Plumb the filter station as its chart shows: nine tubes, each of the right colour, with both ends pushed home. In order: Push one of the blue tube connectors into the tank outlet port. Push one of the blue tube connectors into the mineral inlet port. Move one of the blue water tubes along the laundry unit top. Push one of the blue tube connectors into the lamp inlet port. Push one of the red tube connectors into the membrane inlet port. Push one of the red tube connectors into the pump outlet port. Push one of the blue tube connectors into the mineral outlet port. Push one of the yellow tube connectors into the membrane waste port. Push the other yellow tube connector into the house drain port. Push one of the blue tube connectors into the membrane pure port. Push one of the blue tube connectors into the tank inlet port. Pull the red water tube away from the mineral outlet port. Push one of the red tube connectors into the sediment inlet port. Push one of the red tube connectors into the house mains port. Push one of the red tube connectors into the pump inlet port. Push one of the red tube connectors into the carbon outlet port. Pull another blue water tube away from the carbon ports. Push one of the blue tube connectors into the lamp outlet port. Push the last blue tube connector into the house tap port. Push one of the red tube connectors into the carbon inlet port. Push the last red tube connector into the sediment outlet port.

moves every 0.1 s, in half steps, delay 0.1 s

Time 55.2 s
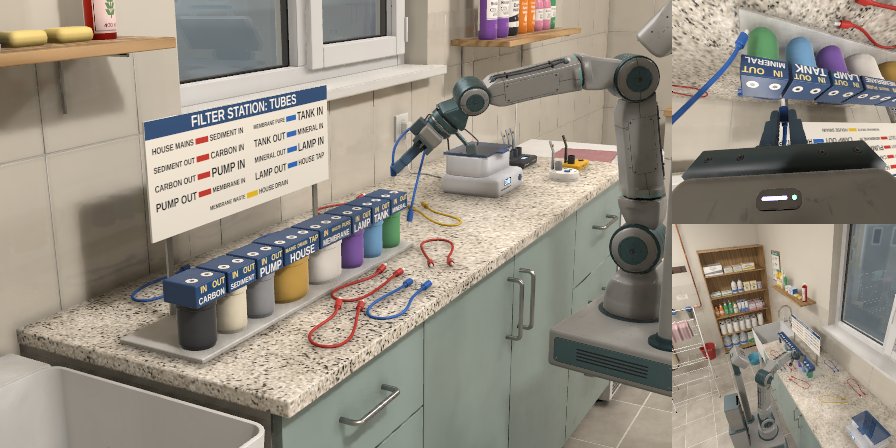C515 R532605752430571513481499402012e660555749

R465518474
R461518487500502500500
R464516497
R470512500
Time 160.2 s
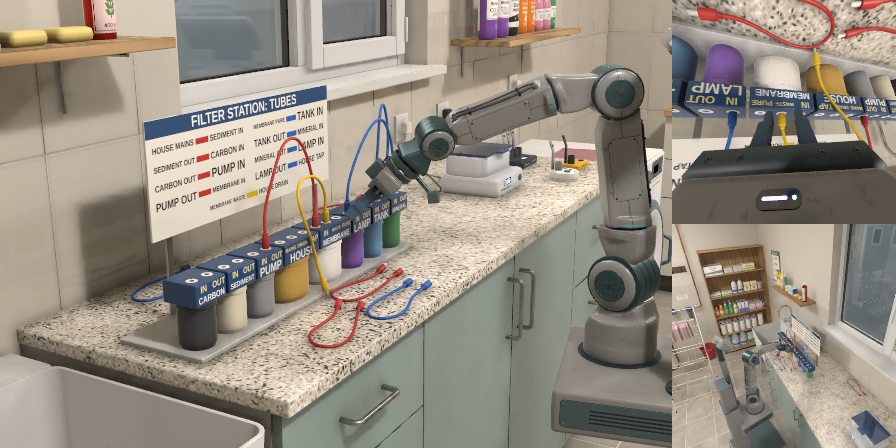C515 R507616696428568514480500402031e635555687

R534536433498520497540
R517542436499528494539
R503542443499532494500
R493538451498532497500e412510588
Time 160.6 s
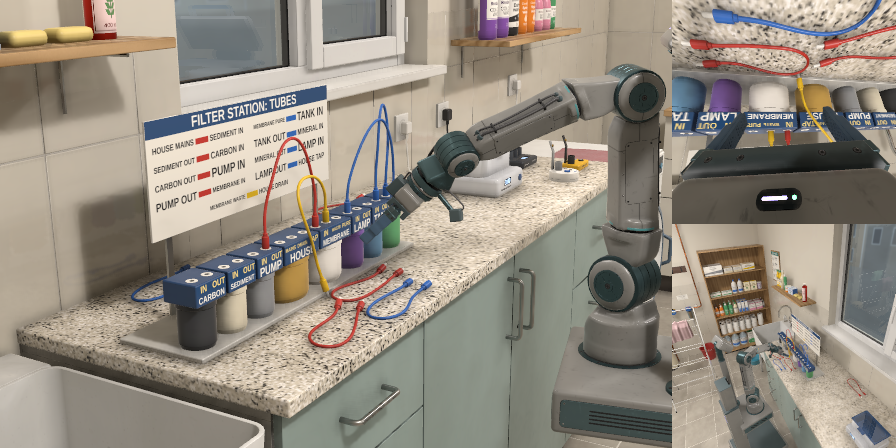C515 R516623683433570523467500406110e638555682

R488532463497526499500e404518586
R480528481498520501500
R485522490
R492512498500504500500
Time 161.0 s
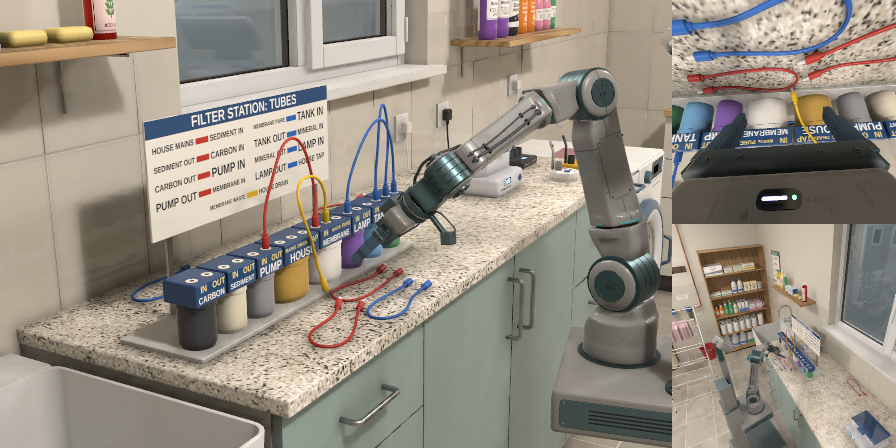C515 R514630676440572535449500414110e620558697

hold
hold
hold
R481524499505500493460
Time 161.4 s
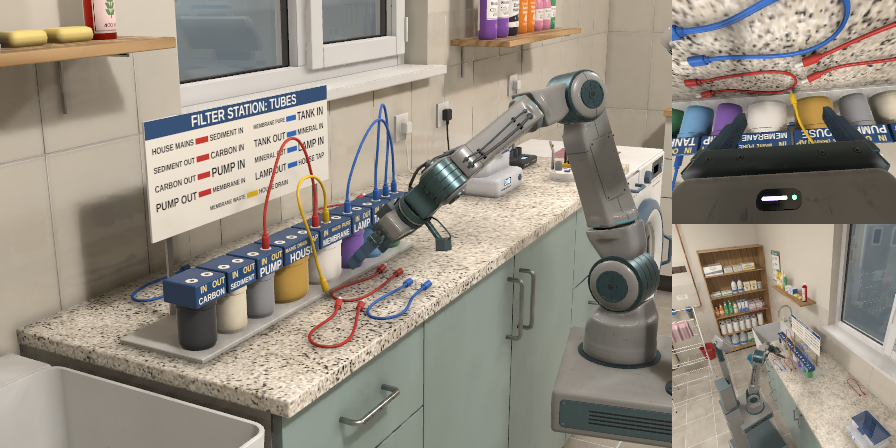C515 R513632675440572536448500415110e617559698

R460546502513500486460
R442560507515500485460
R445552512514500488460
R448540518510500490500
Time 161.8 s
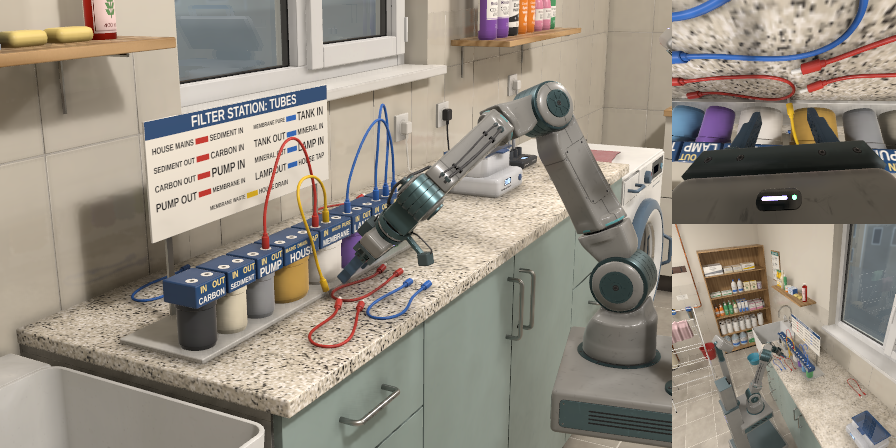C515 R504641676447574542448511415051e602565702

R451532523508500493500e443538513
R460520522
R470512519500500500500
R476506514
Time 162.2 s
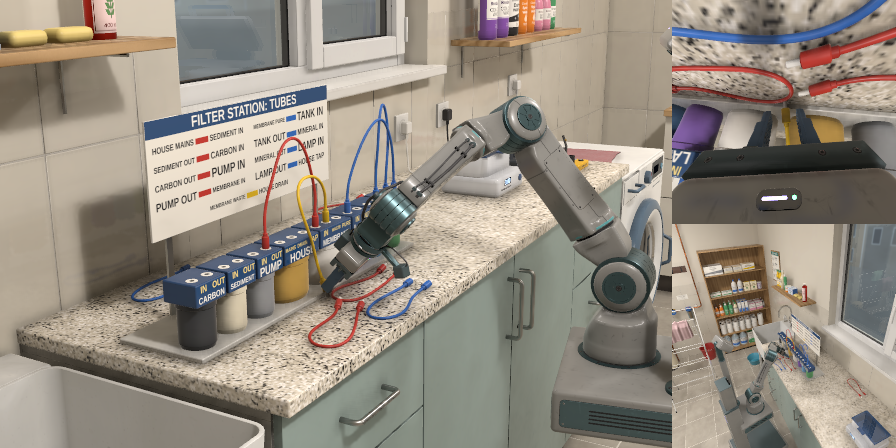C515 R495647681450574546449517416034e590573705

R482506512
hold
hold
R500498500
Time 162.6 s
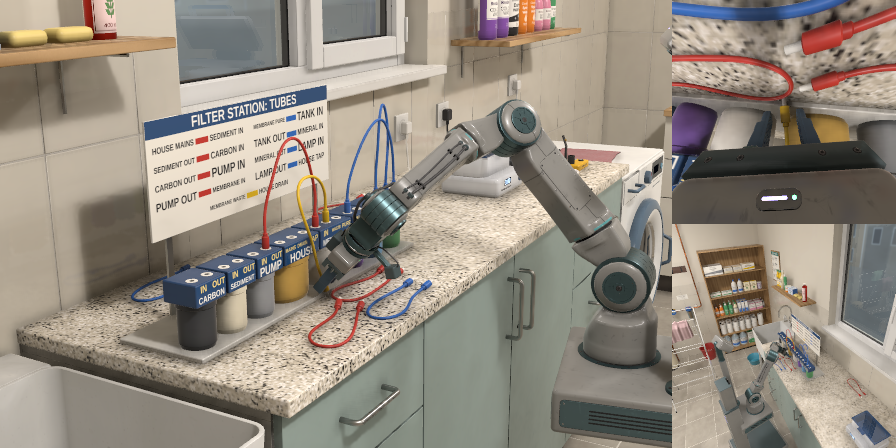C515 R492648683450574545449517416034e587575706

R500500500500500500465
R500500500
hold
hold
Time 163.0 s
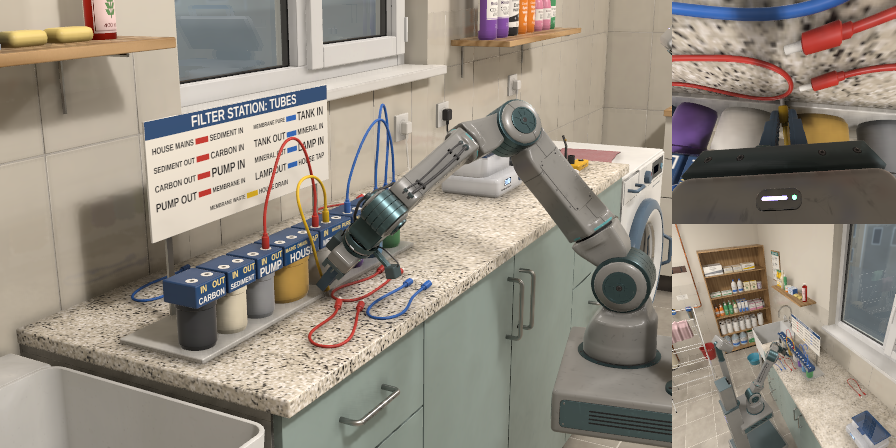C515 R492648683450574545449517416012e587575706

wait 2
R516476487
R533448473499500503500
R543422458499500510500e551462481
R535412453497500515500e555464479
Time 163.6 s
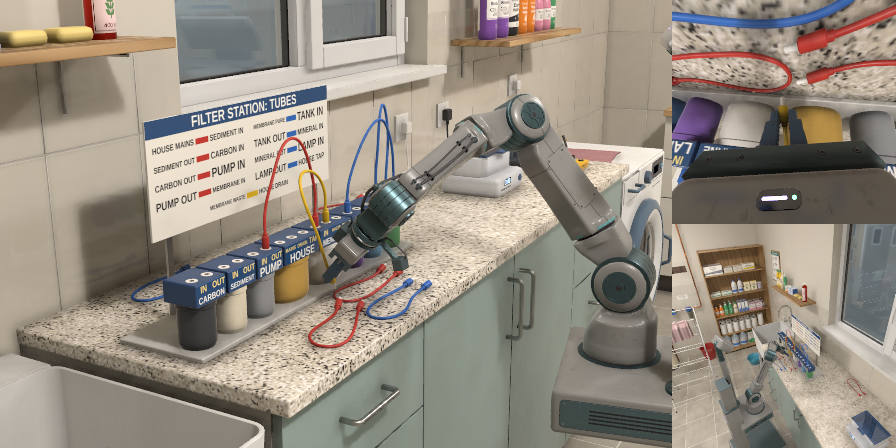C515 R495643680449574545449516416012e591572704

R515402453496498518500e546470476
R488396458497498523500e531480478
R455402477495500524500e504496486
R428416499495500524500e479510496
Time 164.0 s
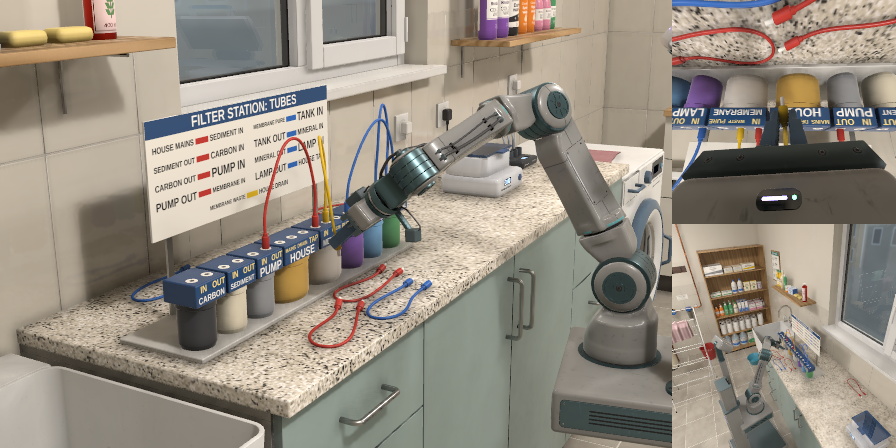C515 R497620669438566543448506415012e600566700

R417444516497498520500e465520503
R421468526499498514500e461524508
R435488527500498509500e464522509
R454500524
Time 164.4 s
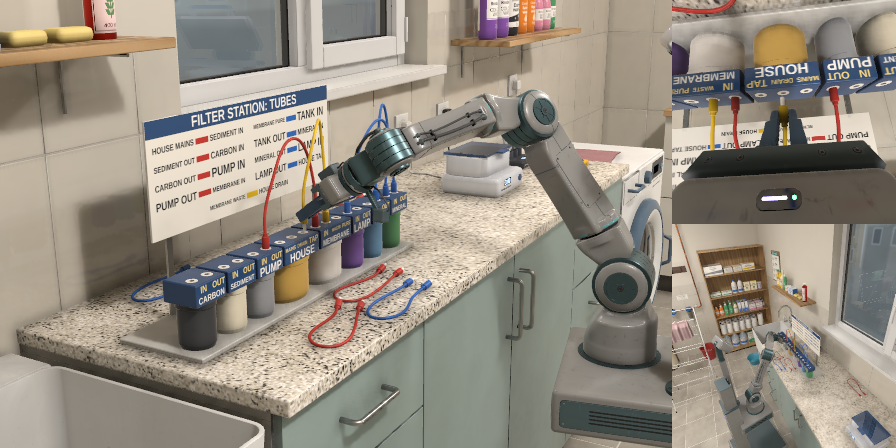C515 R481609673431560541448498415012e594569700

R476504514
hold
hold
hold
hold
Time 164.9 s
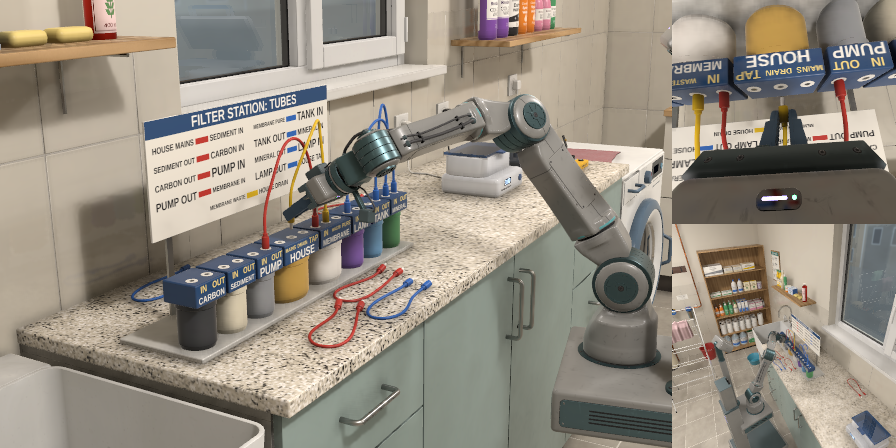C515 R476610675430558541448497414012e590572701

R499510503500502500500
R499518503
R498520501
R500514500
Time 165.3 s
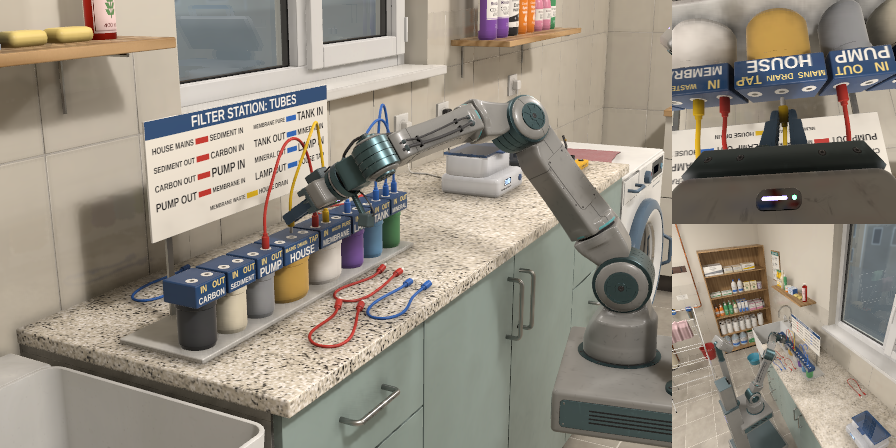C515 R476613676430558541448498415012e590572701

R502514499
R502518499
R500520500
R500524500
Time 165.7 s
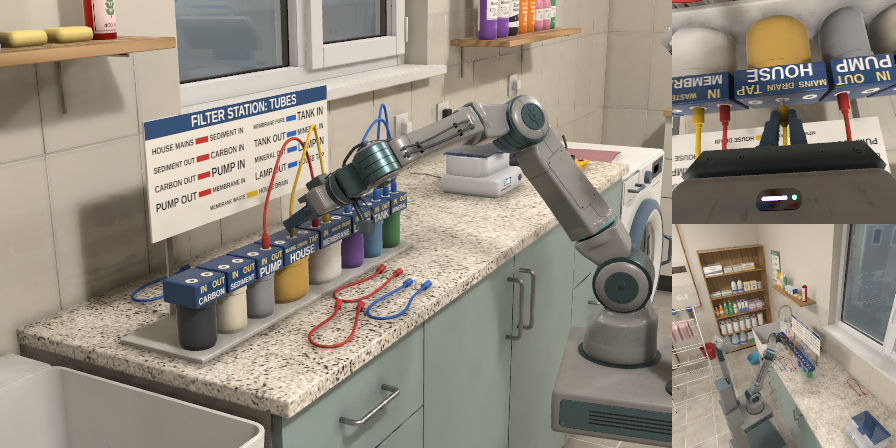C515 R476615675430558541448497415012e590572701

R500524500
R500526500
R498522501
hold
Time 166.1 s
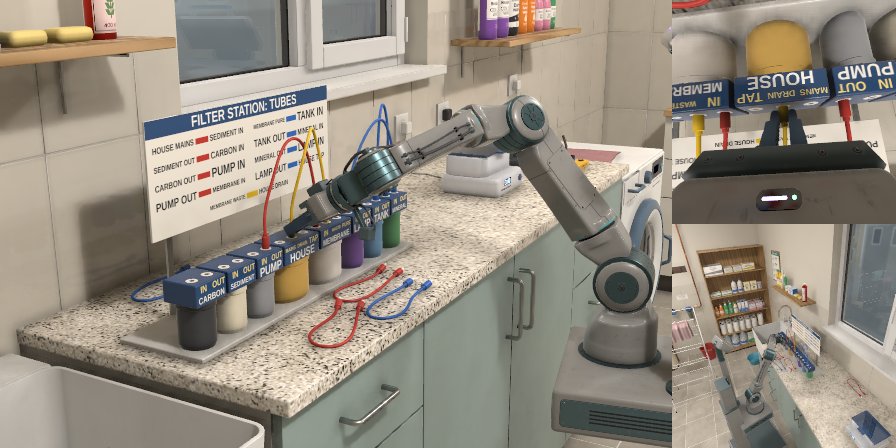C515 R476618675429557542448497415012e589572701

R498508501
R498500501
R500498500
hold
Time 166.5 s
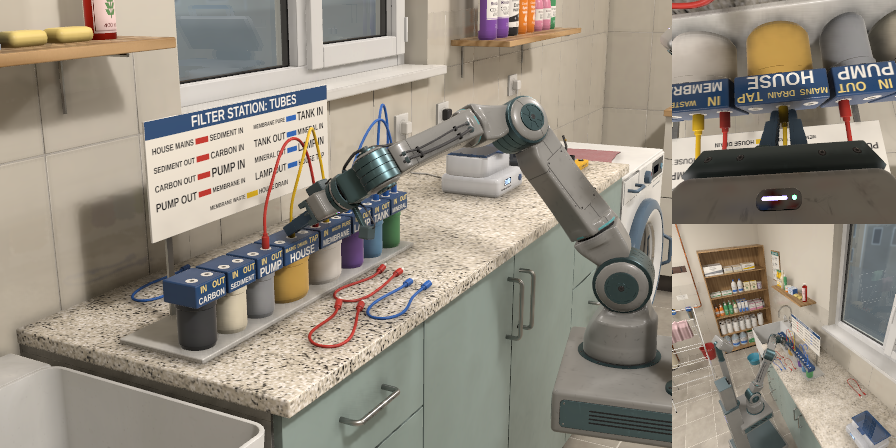C515 R476618675430558541448498415012e589573701

hold
hold
R500498500500500500517
R500500500
hold
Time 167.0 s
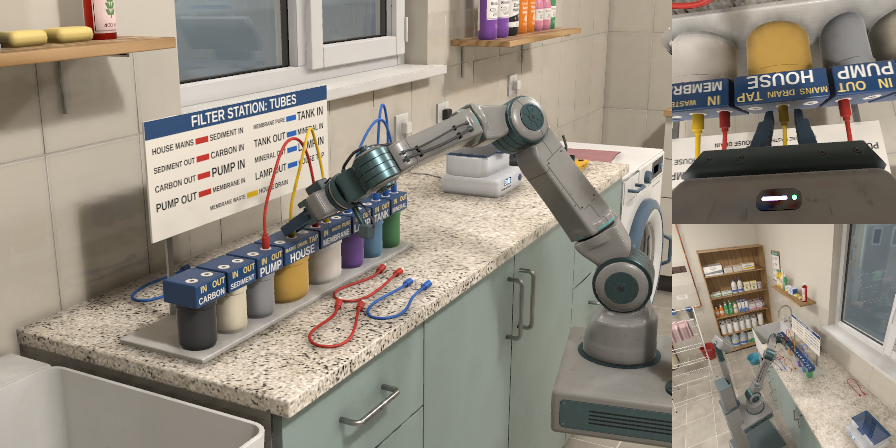C515 R476617675430558541448498415029e589573701

hold
hold
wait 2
R527494483e516490500
R557488466500500500515
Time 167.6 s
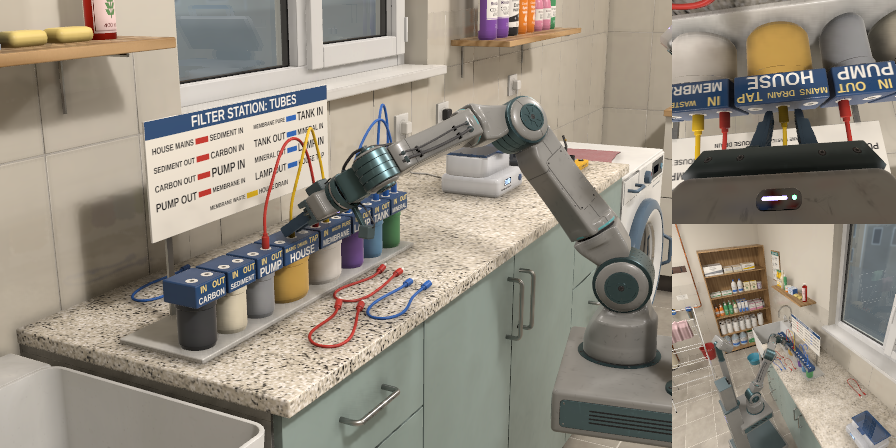C515 R476618675430559541448498415029e589573701

R577480453
R582476450
R580472451
R574470456e552474482
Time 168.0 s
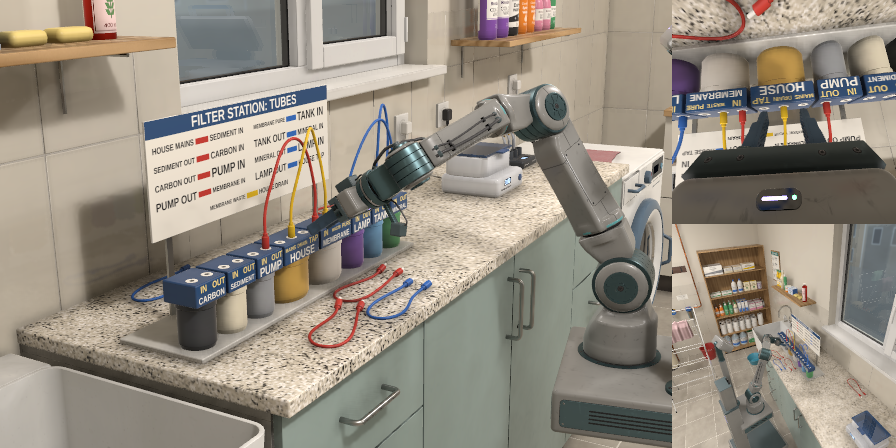C515 R492613665430558541448498415044e599566697

R544480473
hold
hold
hold
